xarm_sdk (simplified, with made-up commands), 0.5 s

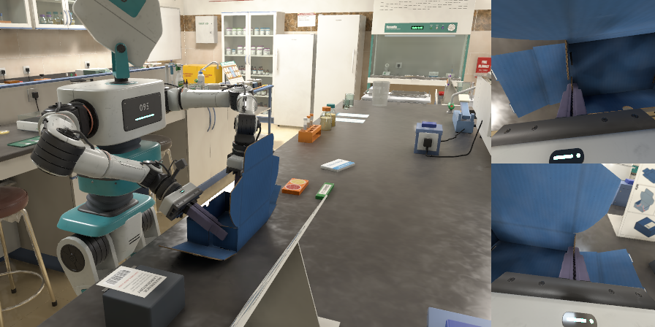R 507 -198 49, 86 -1 -51, -1 -100 0, 2. L 452 31 35, -10 0 -99, -1 -100 0, 2. Base. Camera 938 -1097 544, -36 89 -29, 93 38 0
right.set_servo_cartesian([506.7, -197.6, 48.8, -179.7, -59.1, -1.1])
right.set_gripper_position(16)
left.set_servo_cartesian([451.6, 30.9, 35.3, 179.8, 6.0, -0.5])
left.set_gripper_position(14)
base.move(0.0, 0.0, 0.0)

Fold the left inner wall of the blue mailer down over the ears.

right.set_servo_cartesian([505.9, -197.1, 29.7, -180.0, -55.0, -0.1])
right.set_gripper_position(0)
left.set_servo_cartesian([453.6, 30.3, 34.3, 179.7, 6.2, -0.4])
left.set_gripper_position(0)
base.move(0.2, 0.0, 0.0)
